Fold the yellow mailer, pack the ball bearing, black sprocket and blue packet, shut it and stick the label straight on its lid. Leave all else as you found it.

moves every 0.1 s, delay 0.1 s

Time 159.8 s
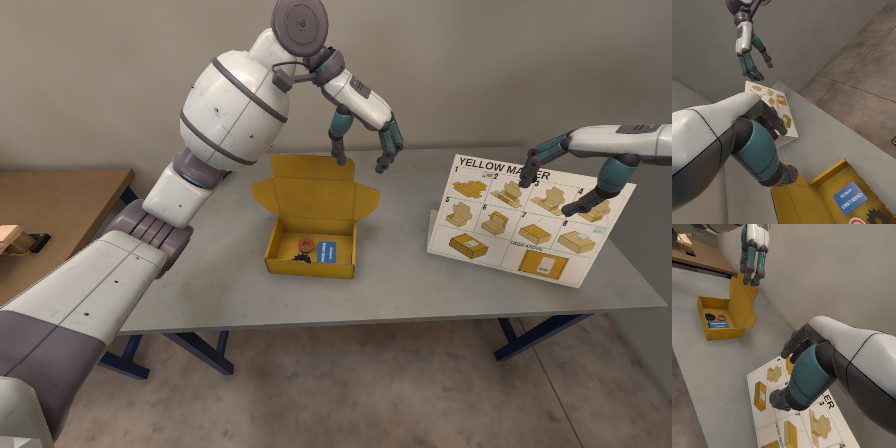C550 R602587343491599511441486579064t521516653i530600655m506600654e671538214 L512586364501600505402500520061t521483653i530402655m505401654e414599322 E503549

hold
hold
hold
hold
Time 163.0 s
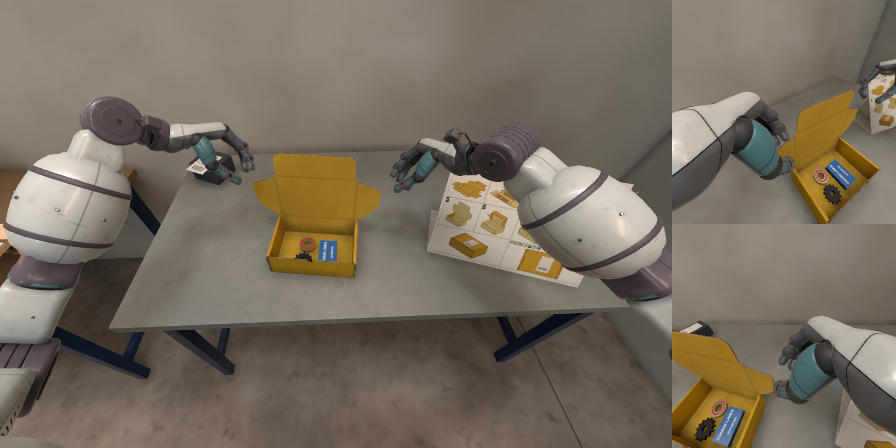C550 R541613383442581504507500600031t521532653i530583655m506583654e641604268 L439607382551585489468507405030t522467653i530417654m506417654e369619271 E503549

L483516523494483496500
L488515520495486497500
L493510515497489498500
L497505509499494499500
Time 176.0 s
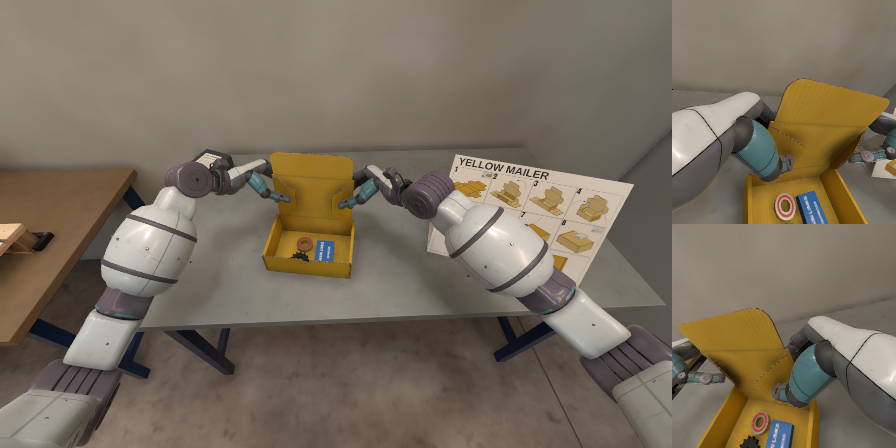C550 R507632387423564506507500600037t521525653i529583655m506582654e622621273 L463632390576565493490500400019t522465651i530425652m507425653e387637265 E503549

R525500495500499500500 L474501501500501499500t500511502i500491502m499492501
R531500497t500501500 L469500502t500507502i500499501
R533498497t499506500m500499500 L467499503500501500500t500503500i500500501m499496500
R534492497500500499500t499508500e525479489 L464499506502504501500t500502500i500496500m500493500
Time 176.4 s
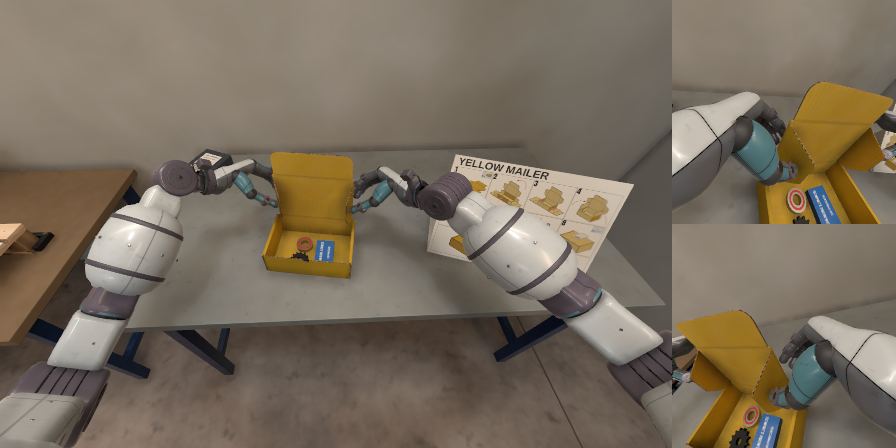C550 R516632385424564504505500600050t522518653i529588654m506588654e630617269 L453632390576564491488500401048t522480653i530410655m506412654e382634264 E503549

R533483497500500497500t499507500 L463499509504507501500i500494500m500493500
R523471497501501493500t500502500i500501500 L471502513506512502500t499500500
R510464497502501489500t500505499i500497500m500499500 L483509514507515502500t500499500
R500457498502501486500t500501500i500499500m500500501 L491513515508517502500
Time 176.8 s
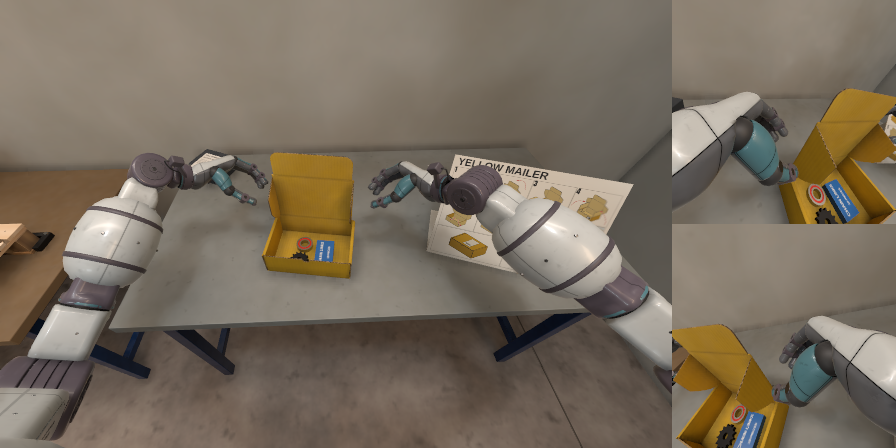C550 R529626384426568505506499600041t521526653i529588654m506587654e639608266 L439632393574566487479505402056t522481653i530405655m506405654e378630267 E503549

R496456499502502485500t500502500m500499500 L493514514508517502500t500499500
R493459499503502485500t501507499i500497499m500498499 L496513513508517502500
R490462499503502485500t500501500i500501500m500501500 L497512513508516503500
R487465499502502486500 L501512512509517503500
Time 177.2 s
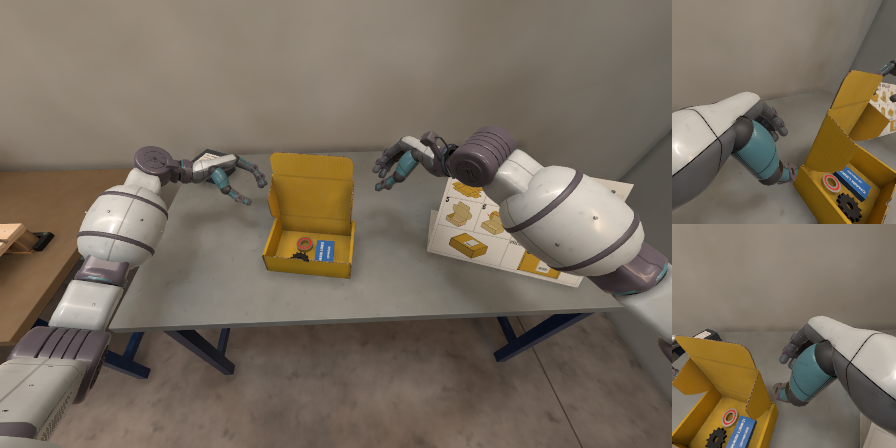C550 R529609384441580510508494599036t522529653i529586654m506586654e638601274 L436638398568570478456515411055t521480653i530404655m506404654e383626278 E503549

R484468500502502486500e485481536 L503511511509517502500
R481472501502501485500 L508512510509517502500
R479474501503501485500 L512511509508516503500
R475477501503502485500 L518509507508517503500
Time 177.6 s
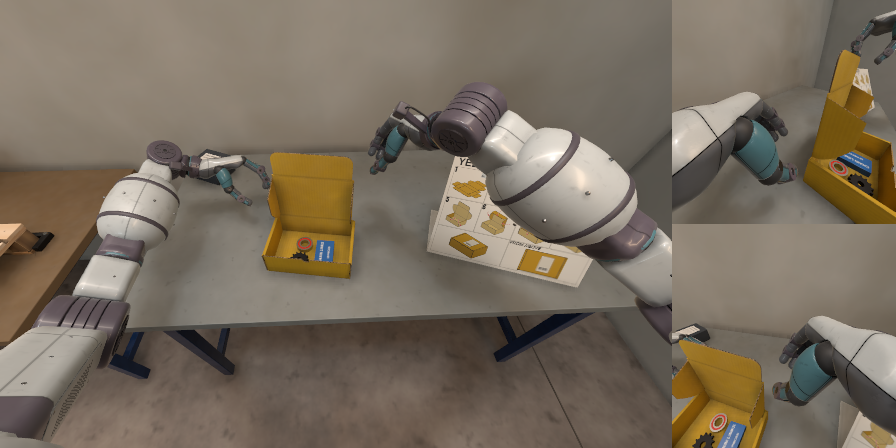C550 R523596384458590515510488599038t521529653i529587654m506587655e632594288 L437643402560574471436524427055t521480653i530404655m506404654e389622291 E503549

R471481500503502485500 L521509505509517503500
R464487500502502485500 L526509504509517502500
R459493500502502486500 L527510503508517503500
R456498501502502487500e454487536 L531510501508517503500
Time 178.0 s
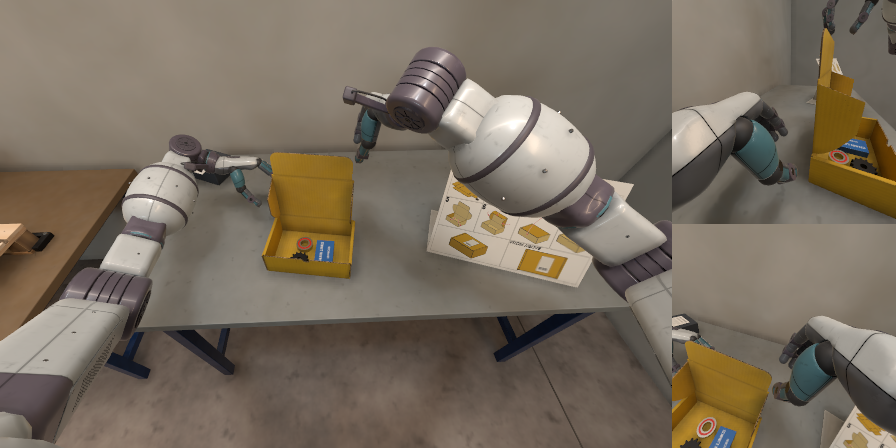C550 R511588384480596520510482598038t521529653i529587654m506587655e614587308 L446648405549580467419530450055t521480653i530404655m506404654e399616304 E503549

R456501501503502488500e454487532 L535512499509517503500
R457505501503501489500e455489528 L541513495509516502500
R460512502502501490500e457495523 L546516491508516502500
R472523506501501493500e470503513 L549516487508515502500
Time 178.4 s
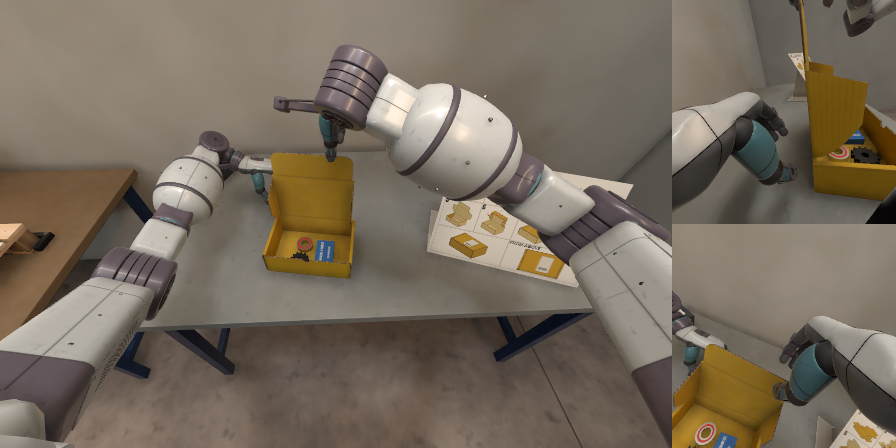C550 R494589385496597523508477597038t521529653i529587654m506588655e596584319 L461654404539586467409531474055t521480653i530404655m506404654e410615310 E503549

R484531508501501496500e485510503 L548515485507513502500
R496533507e497513496 L538514482504509501500
R500524505 L526509482
R501511503 L511503489
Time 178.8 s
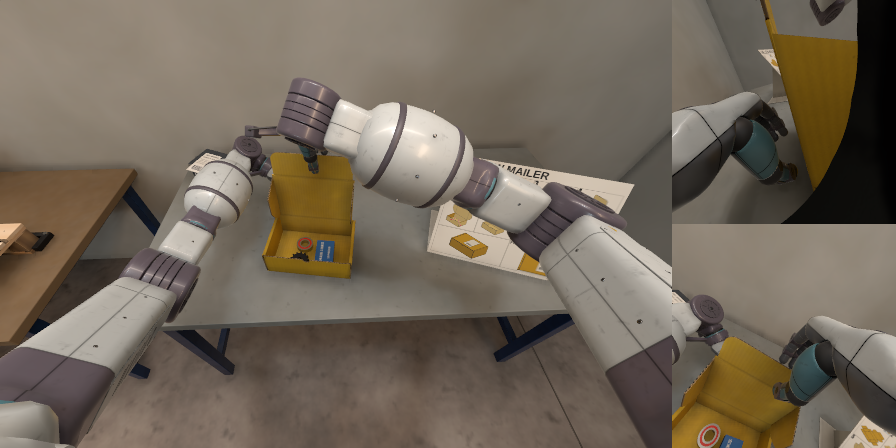C550 R488600387502597524509476597038t521529653i529587654m506588655e592586319 L477660398532589468405531491055t521480653i530404655m506404654e416618309 E503549

hold
R499501500
Rt500501500i500499500m500498500 L499499500500500500500
Rt500504500i500496500m500495500 L500500500
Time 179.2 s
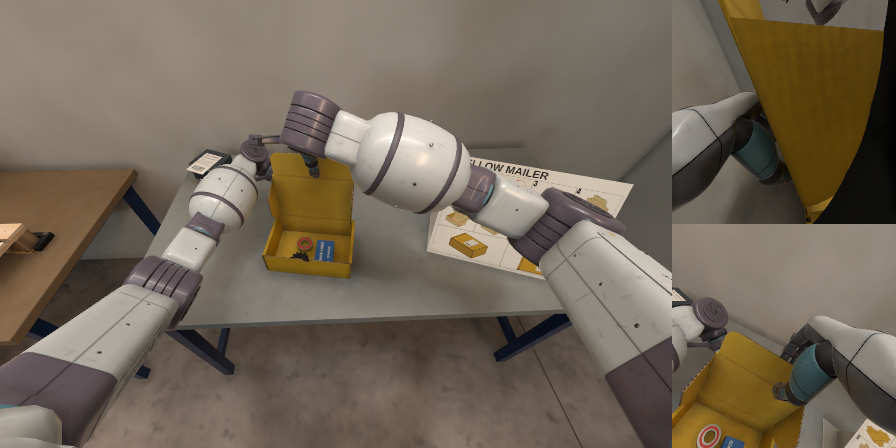C550 R488603388502597524508476597038t521529653i529587654m506587655e593588319 L480661395532589468405531492055t521480653i530404655m506404654e416621307 E503549

Rm500495500
Rt500504500i500496500m500494500
R500500500t500503500i500496500m500494500
Rt500503500i500496500m500494499
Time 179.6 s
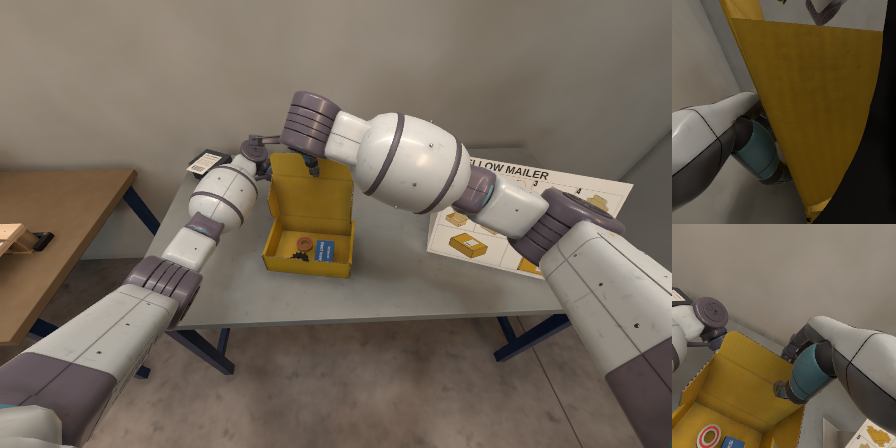C550 R488603388502597524508476597029t522533653i529583654m506582655e592588319 L479660395531589468405531492055t521480653i530404655m506404654e416620307 E503549

Rt500503500i500496500m500494499
Rt500504500i500496500m500495500
Rt500504500i500496500m500496500
Rt500504500i500496500m500496500
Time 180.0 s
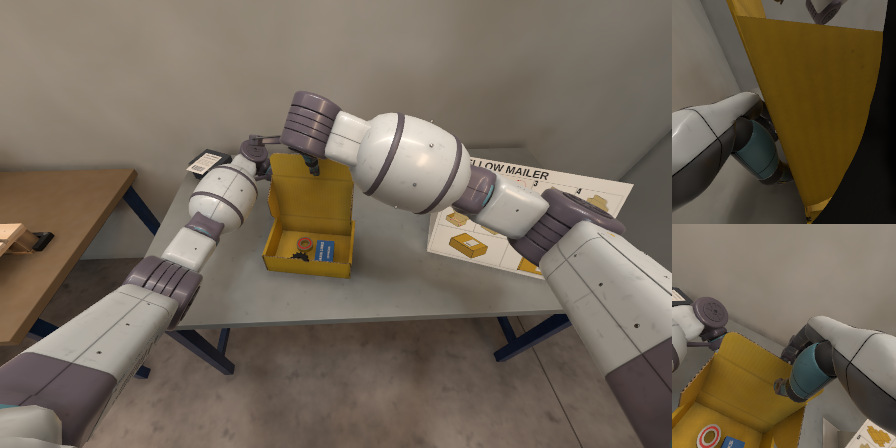C550 R488603388502597524508476597019t522537653i529578654m506574654e593588319 L480660395531589468405531492055t521480653i530404655m506404654e416620307 E503549

Rt500504500i500496500m500495500
Rt499504500i500496500m500495500
Rt499504500i500496500m500495500
Rt500504500i500496500m500495500
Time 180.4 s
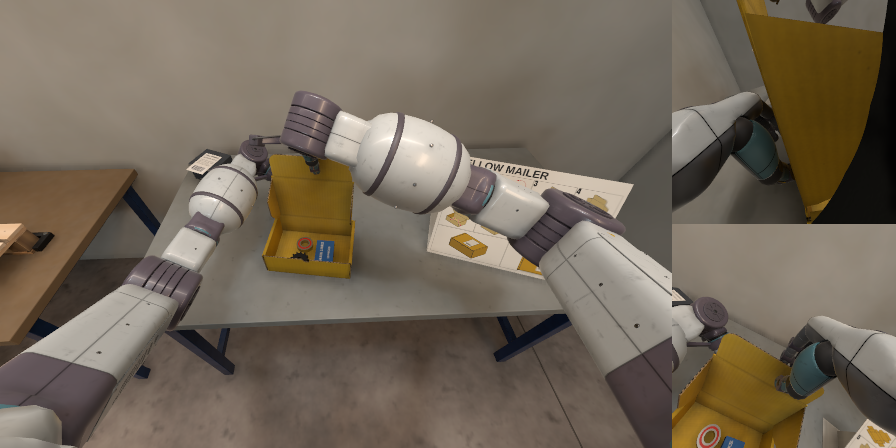C550 R488603388502597524508476597009t522542653i529573654m506569654e593588319 L480660395531589468405531492055t521480653i530404655m506404654e416620307 E503549

Rt500504500i500495500
Rt500504500i500495500m500499500
Rt500499500i500495500
Rt501510497i500495498m501495498
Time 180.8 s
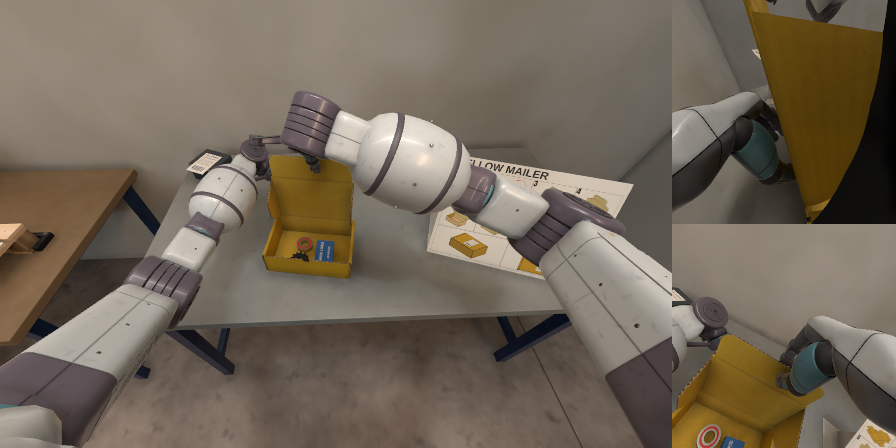C550 R488603388502597524508476597001t521545653i529568655m505566655e593588319 L480660395531589468405531492055t521480653i530404655m506404654e416620307 E503549

Rt502520493i500489495m501491496
Rt503529488i500485492m501489494
hold
Rt503528489i499484493m501489495
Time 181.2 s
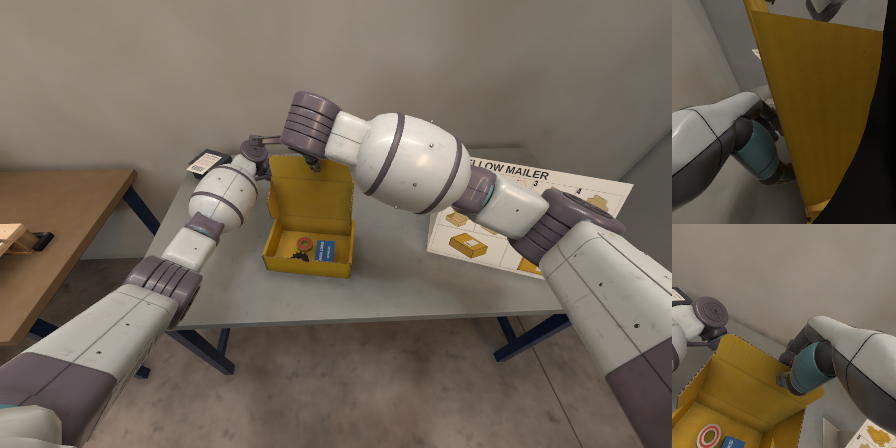C550 R488603388502597524508476597000t522548653i531565654m506565654e593588319 L480660395531589468405531492055t521480653i530404655m506404654e416620307 E503549

Rt503527489
Rm500488494
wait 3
R500499500
hold
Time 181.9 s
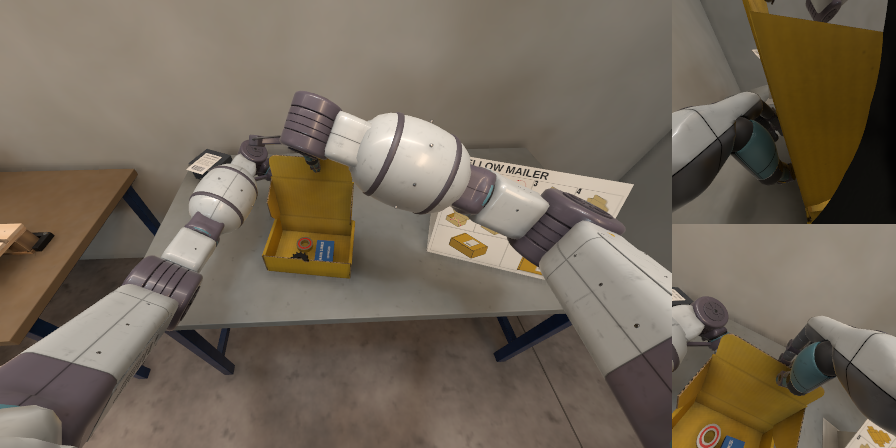C550 R488603388502597524508476597000t522548653i531565654m504565655e593588319 L480660395531589468405531492055t521480653i530404655m506404654e416620307 E503549

hold
R500500498508500499500 L500500498
R500502497515500499500 L500500496
R500503495519500499500
R500503495520500498500e508507493
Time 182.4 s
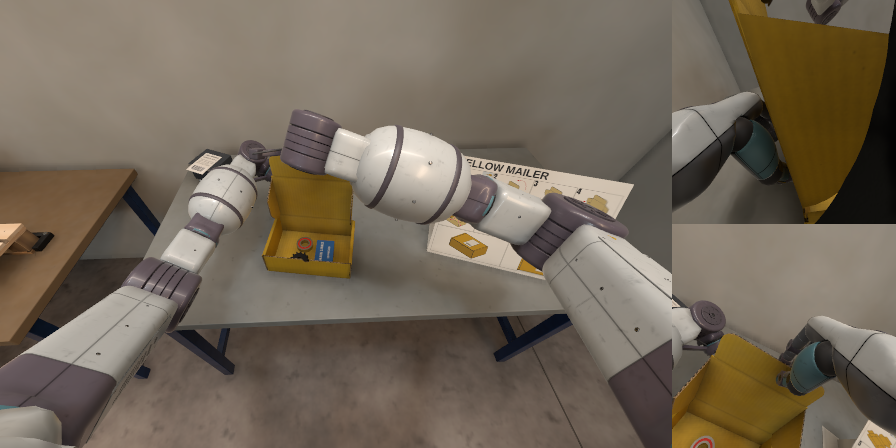C550 R488603388503593536508463593000t522548653i531565654m504565655e594589318 L480660394531589468405531492055t521480653i530404655m506404654e415621306 E503549

R500503495521500498500e507507493
R500504494520501498500e506508493
R499504492520501499500e504510493
R499505491520500499500e504510493
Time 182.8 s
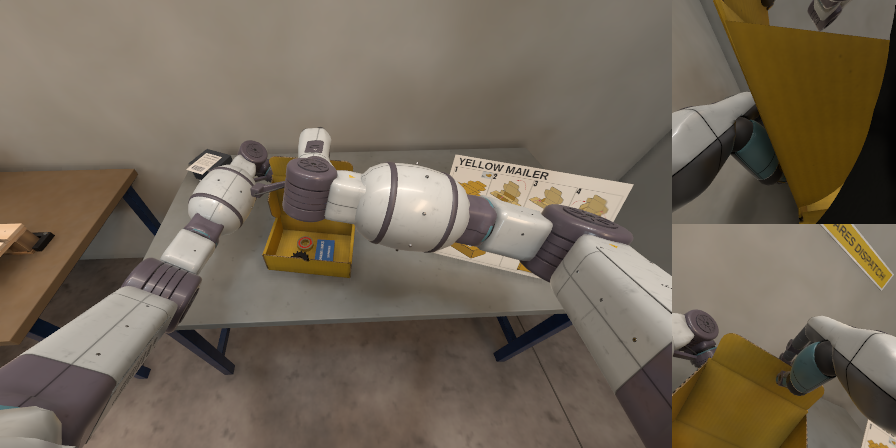C550 R488603387506579560507439579000t522548653i531566654m504565655e597592315 L480661394531589468405531492055t521480653i530404655m506404654e415621306 E503549

R499506490520500499500e503511493
R500507490519500498500
R500508491517500498500
R500510491516501499500 Lt501500500
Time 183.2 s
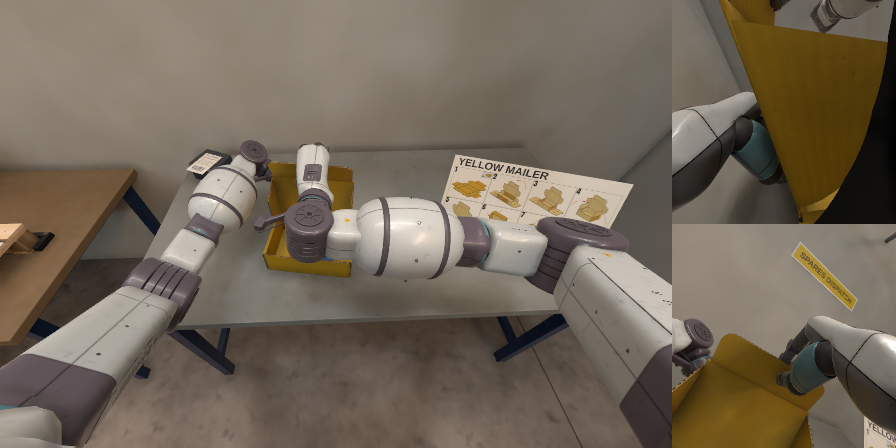C550 R488604383507561579505421561000t521548653i531566654m504565655e598596312 L480660394531589468405531492055t521480653i530404655m506404654e415621306 E503549

R500511493516501499500i498482492m503487493e498511495
R500513494516500499500e498509496
R501516497515500499500e498509496
R501519499513500499500e496511495 Lt502501500
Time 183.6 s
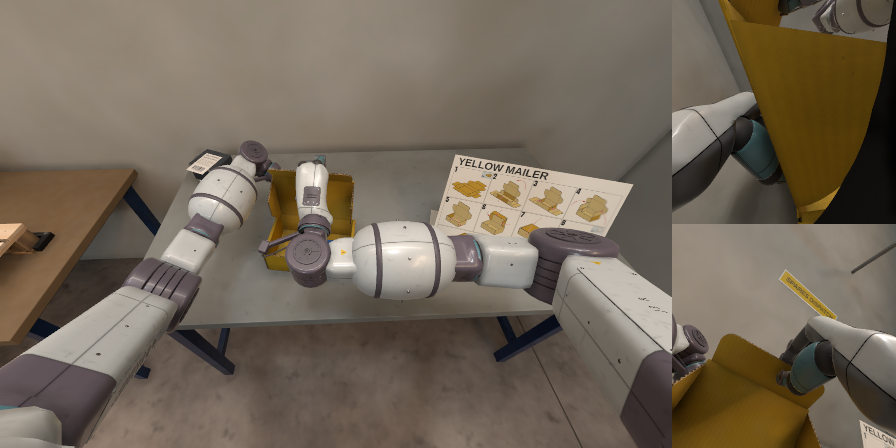C550 R487607380507541591504409540000t522549652i530566654m508566655e598601310 L480660394531589468405531492054t520479653i530404655m506404654e415621307 E503549

R501521502511501499500e495510496
R501521503510501499500
R501521504510500499500
R501521505509500499500 Lt503501500
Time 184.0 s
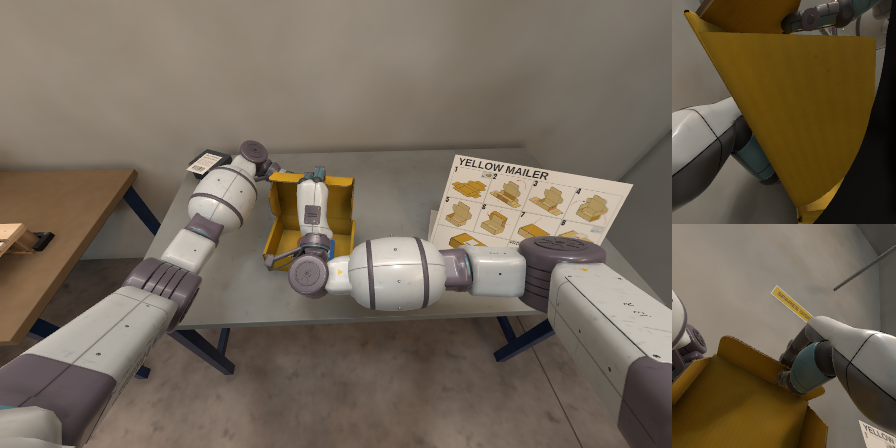C550 R487613380508527596502404527000t522549652i530566654m508566655e596604309 L480661394531589468405531492055t520480653i530404655m506404654e415621307 E503549

R501518506507500499500
R501515505504500500500t503520493i499488495m499489495
R498508501496500501500t501507498i500496499m499496499e498501500
R496500496487501501500t500501499i500501500m501500500e501498501
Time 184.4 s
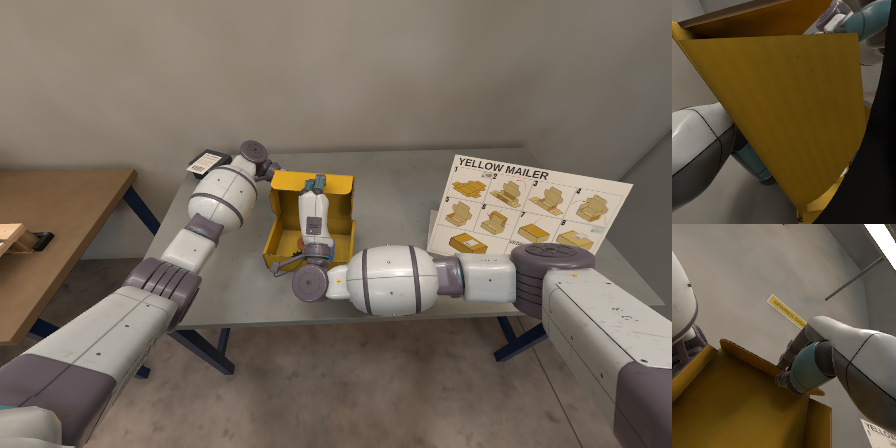C550 R487618381508518598501402518000t521546653i529565654m507566655e594607307 L480661394531589468405531492055t521480653i530404655m506404654e415621307 E503549

R496489491481500502500t500501499m501501500e505494501 Lt503501501
R496482488479500502500i500501499e507493501
R497474485479500502500t501501499m500500499e506491504
R497471484479500501500t501498500i500503500m500502500e503490506 Lt502499500
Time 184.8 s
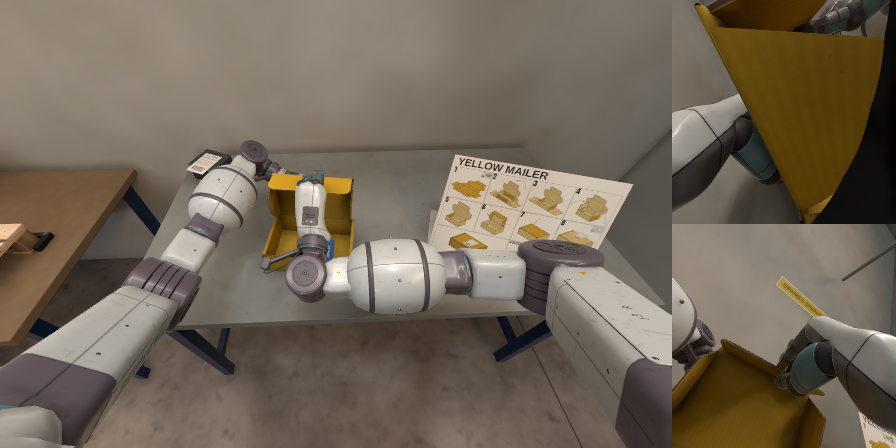C550 R486614377508541591504409541002t521545653i530567654m508568656e595606308 L479660395531589468405531492056t522481654i530404655m506404654e415621307 E503549

R498468485480500501500t501493500i500508500m500509499e501488508
R499464489480500502500t500490500i500511500m499512499e497485510
R500465499480500502500t500489501i500512501m499512500e495483512
R501468511480500501500t500489500i500511501m499511500e494482513
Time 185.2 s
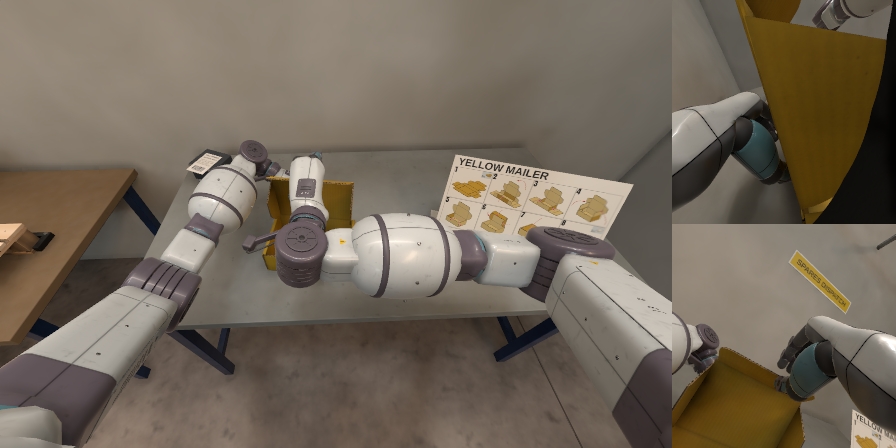C550 R486600372506568573506427568023t522536653i530579654m507580654e595599312 L479660395531589468405531492055t523480654i530404655m506404654e415621307 E503549

R502477522480500501500t500489500i500511501m499510500e494483512 L500501500
R502487528480500502500t500489500i500511500m499510500e494486511 Lt500499500
R502498531481499502500t500490500i500510500m499510500e495490508
R502507532481499502500t500494500e494494506
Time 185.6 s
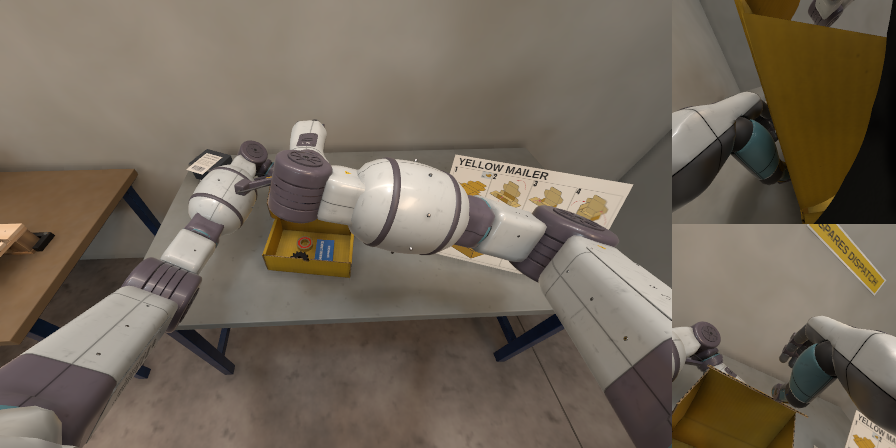C550 R486595381505586551507449585050t522523653i530593655m506593655e593593316 L480661394531589468405531492054t522479653i530404655m506404654e415621306 E503549

R503516532481500502500t500498500m500503500e493497504
R503521529482500502500
R502516518488500502500 Lt500500499
R501507507
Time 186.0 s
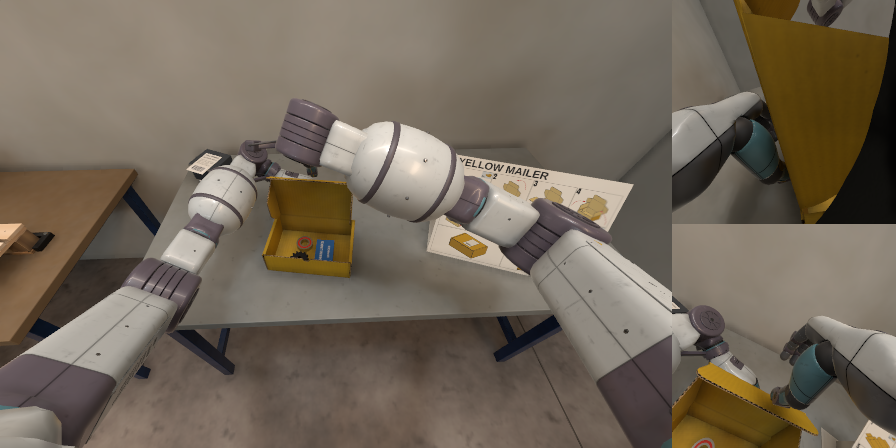C550 R487601390503595530508470595055t521520653i530595655m506596655e590592318 L480661394531589468405531492054t522479653i530404655m506404654e415621306 E503549

Lt499501500
hold
hold
hold
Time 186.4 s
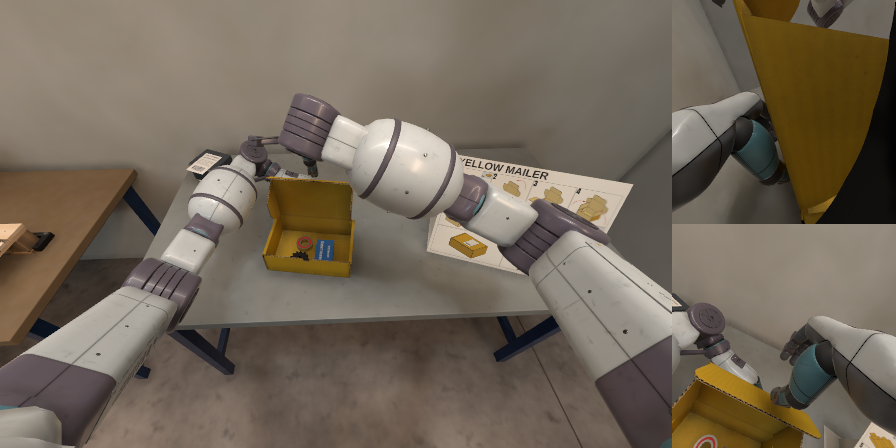C550 R487602391502596529508471595055t521520653i530595655m506596655e590593318 L479660394531589468405531492055t521480653i530404655m506404654e415621307 E503549

R500502501
R500502501 L500501500
R500501501
hold
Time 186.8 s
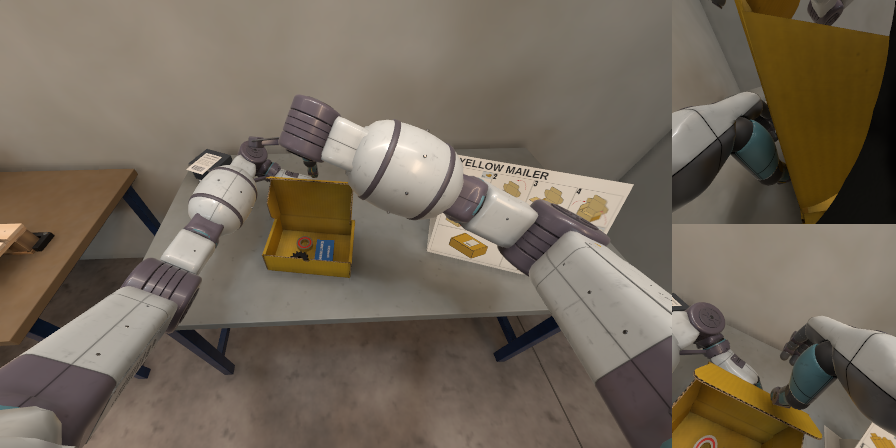C550 R487602391502596529508471595055t521520653i530595655m506596655e590593317 L480661394531589468405531492055t521480653i530404655m506404654e415621306 E503549

hold
R493508500499501500500
R488515498498502500500
R488517489
R493513479e498508497
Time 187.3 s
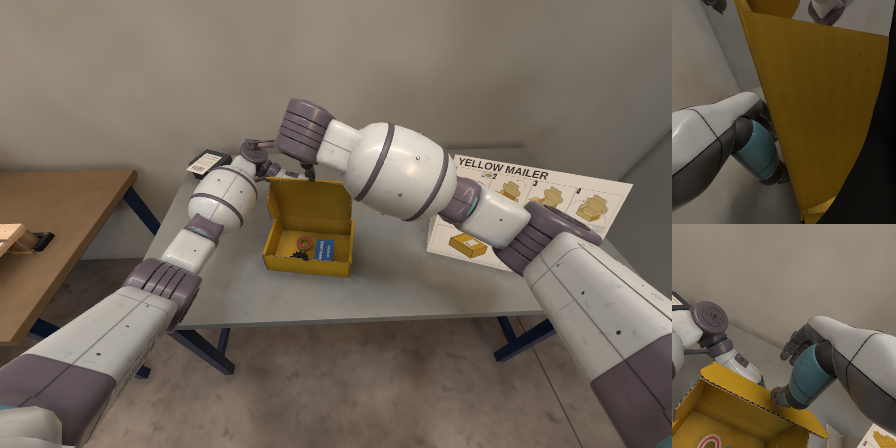C550 R485605391502596528509472596055t521521653i530595655m506596655e587595318 L479661394531589468405531492055t521480653i530404655m506404654e415621306 E503549

R496514465t500499500e502511493
R497519457t500498500e502516490
R496526455498501500500e501520488
R495531458496501500500t499496501
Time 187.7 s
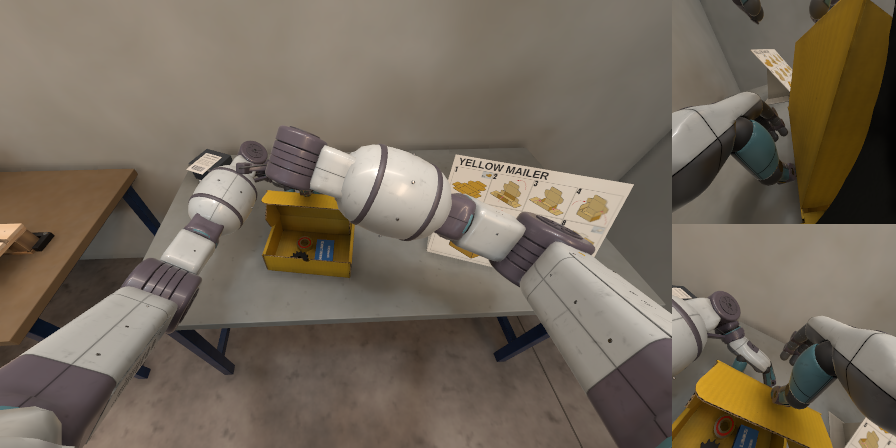C550 R483611379502596528510472596053t522523653i530595655m506596655e587599315 L479661394531589468405531492055t521480653i530404655m506404654e415621306 E503549

R495535463494500500500
R496539467493500500500
R498540472495500500500t500498500e501520485
R498538477e503517486
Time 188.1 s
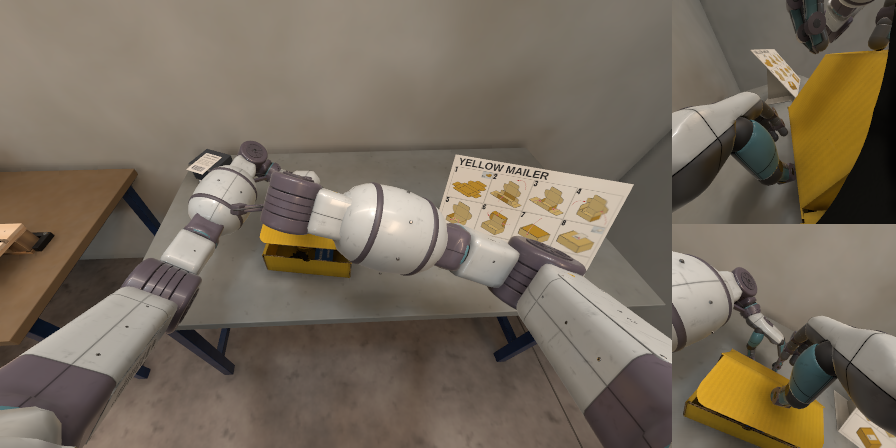C550 R481625363502598521511479597056t521520654i530595655m506596655e587609309 L480661394531589468405531492055t521480653i530404655m506404654e415621306 E503549

R498533485501500499500e504513488
R499528491503500499500e503511489
R500519498506500499500
R500511503509500499500t500501500
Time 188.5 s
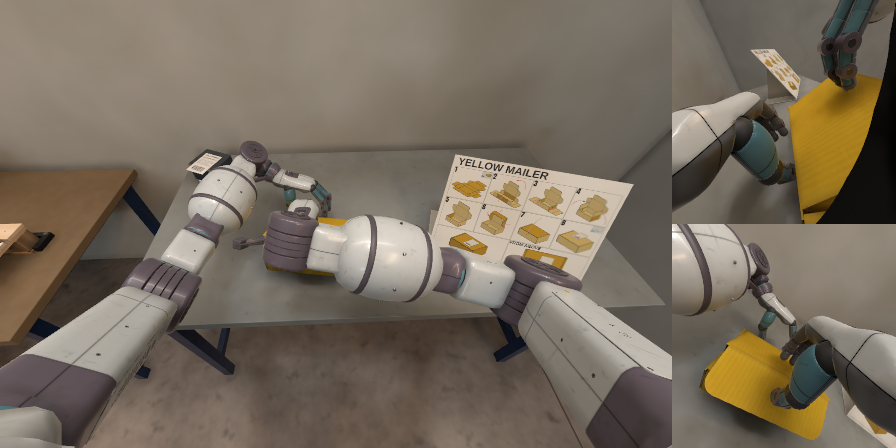C550 R480639356503598522511478597057t521518653i530595655m506596655e588615304 L480661394531589468405531492055t521480653i530404655m506404654e415621306 E503549

R501501509509500499500
R501495512508500500500t500503500
R502492515507500500500t501504500
R501493514506500500500t501505500 Lt502500500
